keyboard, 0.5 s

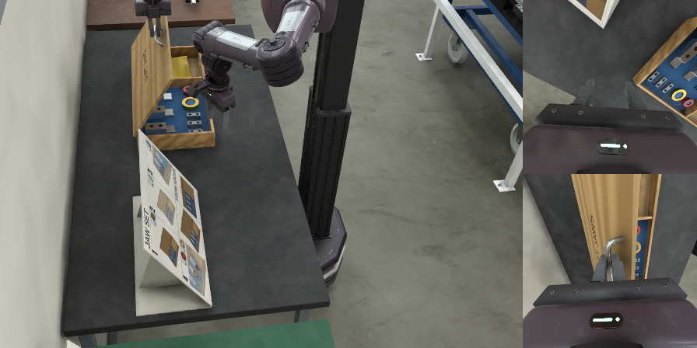R -299 1074 1758, -1 100 -1, 99 1 15, 10. L -78 1136 1391, 0 100 0, -64 0 77, 56. Base. Camera 1348, 3 70 72, 100 -5 0

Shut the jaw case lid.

R> d85 f63 w14 x3
